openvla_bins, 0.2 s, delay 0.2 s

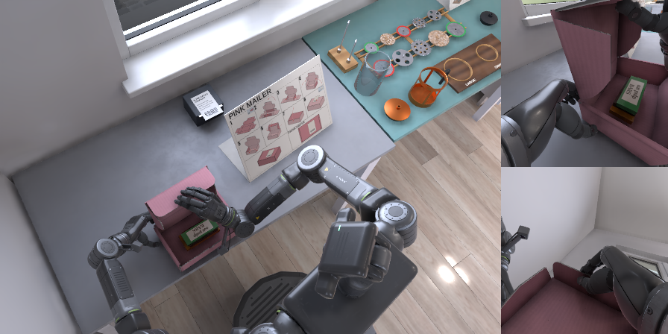R -210 101 1280, -93 -36 3, 5 -22 -97, 0, tips 16 41 124, 21 54 127, 6 51 124, -13 47 122, -27 49 110. L -306 214 1409, 50 34 80, -3 93 -37, 61, tips 15 -9 125, 21 -84 125, 4 -85 125, -13 -85 121, -27 -88 110. Base. Camera 1428, 5 -44 -89

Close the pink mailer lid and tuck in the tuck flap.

128 128 130 118 133 124 0 128 106 141 130 146 138 129 134 131 127 130 129 128 128 128 128 128 128 128 128 128 159 128 128 128 128 128 128 128 128 128 128 128 128 128 128 128 128 128 128
